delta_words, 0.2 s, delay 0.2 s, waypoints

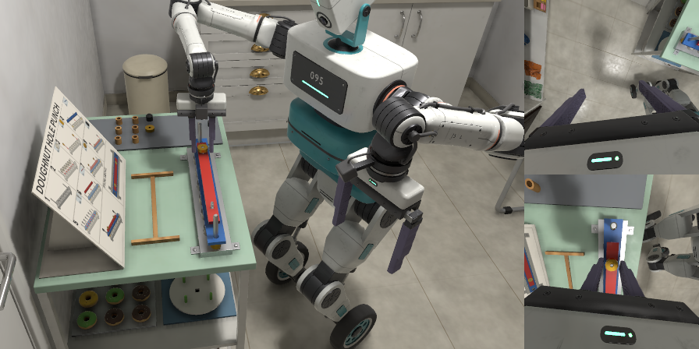R -119 878 1172, 0 100 0, 100 0 9, 38. L 227 672 637, 0 100 0, -61 0 79, 128. Base. Camera 972, 4 64 77, 100 -6 0

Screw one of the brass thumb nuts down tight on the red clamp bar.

R right 0 tipaway 0 close 20 L right 0 B500500500
